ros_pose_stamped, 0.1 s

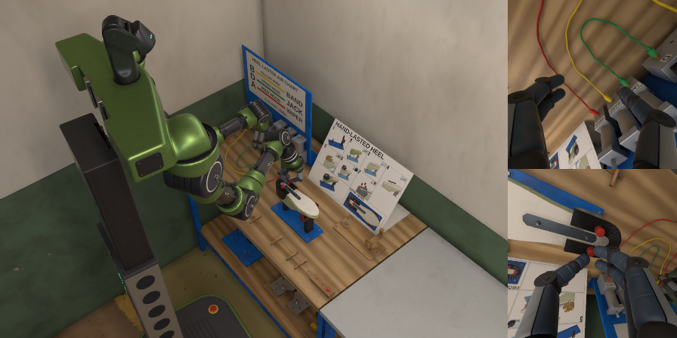R 561 76 981, 2 23 -97, -54 82 18, 6, tips 0 -12 145, 12 11 146, -12 10 147. L 599 349 961, -6 7 -100, 79 62 0, 80, tips 0 49 146, 12 -48 147, -12 -48 147. Base. Camera -202 -1108 2506, 32 62 -72, 86 -51 -6
right_pose: {position: {x: 0.5614, y: 0.0763, z: 0.9808}, orientation: {x: -0.280, y: 0.953, z: 0.108, w: 0.042}}
right_gripper: {position: 0.0056}
right_thumb: {thumb_x: 0.0000, thumb_y: -0.0123, thumb_z: 0.1451}
right_index: {index_x: 0.0115, index_y: 0.0106, index_z: 0.1465}
right_middle: {middle_x: -0.0115, middle_y: 0.0103, middle_z: 0.1466}
left_pose: {position: {x: 0.5992, y: 0.3493, z: 0.9606}, orientation: {x: -0.436, y: -0.899, z: -0.018, w: 0.040}}
left_gripper: {position: 0.0800}
left_thumb: {thumb_x: 0.0000, thumb_y: 0.0492, thumb_z: 0.1458}
left_index: {index_x: 0.0115, index_y: -0.0479, index_z: 0.1465}
left_middle: {middle_x: -0.0115, middle_y: -0.0478, middle_z: 0.1467}
base: {forward: 0.0000, left: 0.0000, turn_left: 0.000}

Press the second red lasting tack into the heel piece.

right_pose: {position: {x: 0.5615, y: 0.0761, z: 0.9808}, orientation: {x: -0.280, y: 0.953, z: 0.108, w: 0.042}}
right_gripper: {position: 0.0000}
right_thumb: {thumb_x: 0.0000, thumb_y: -0.0084, thumb_z: 0.1451}
right_index: {index_x: 0.0115, index_y: 0.0087, index_z: 0.1466}
right_middle: {middle_x: -0.0115, middle_y: 0.0054, middle_z: 0.1466}
left_pose: {position: {x: 0.5993, y: 0.3495, z: 0.9605}, orientation: {x: -0.436, y: -0.899, z: -0.018, w: 0.041}}
left_gripper: {position: 0.0803}
left_thumb: {thumb_x: 0.0000, thumb_y: 0.0490, thumb_z: 0.1453}
left_middle: {middle_x: -0.0115, middle_y: -0.0475, middle_z: 0.1466}
base: {forward: 0.0000, left: 0.0001, turn_left: 0.000}
